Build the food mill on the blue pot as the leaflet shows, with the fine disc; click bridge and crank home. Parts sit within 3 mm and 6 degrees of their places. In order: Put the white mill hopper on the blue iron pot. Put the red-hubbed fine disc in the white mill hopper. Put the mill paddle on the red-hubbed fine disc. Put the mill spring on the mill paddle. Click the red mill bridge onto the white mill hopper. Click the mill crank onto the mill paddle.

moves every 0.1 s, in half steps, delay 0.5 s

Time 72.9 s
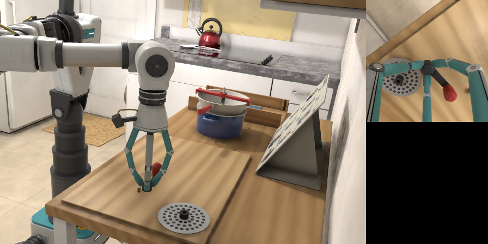C520 R487609444500600500494500600017t500487698i513508699m486508699e396538452

R547456625
R547456625502506500500
R547456623
R547458625504506500500e576472529
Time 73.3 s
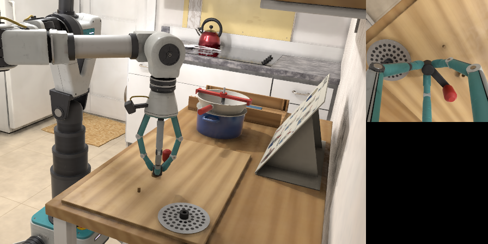C520 R494604459500600501496499600016t500487698i513508699m486508699e401535453

R547458623i462480479m539481480e579466534
R547456625504506500500e577464538
R547456625e581468544
R547458625502506500500e580470548
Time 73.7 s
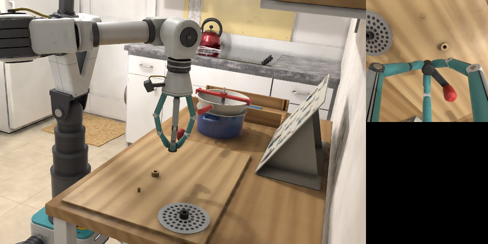C520 R502597480500600501499499600016t500487698i513508699m486508699e413530456

R549462625e580470554
R549464625502506498500e578472558
R549468627e579474564
R547472627502506498500e577478569
